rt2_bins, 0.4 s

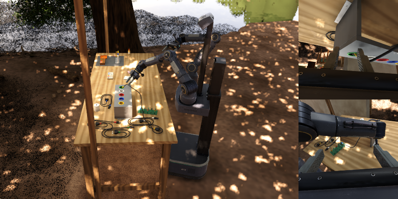R 308 -174 420, 50 76 -41, 79 -60 -13, 110. L 641 14 142, 52 48 -70, -67 74 1, 39. Base. Camera 59 1990 1246, 16 -83 -53, -98 -21 4

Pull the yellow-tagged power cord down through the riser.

0 128 128 128 128 128 128 0 90 124 132 152 133 104 165 128 128 128
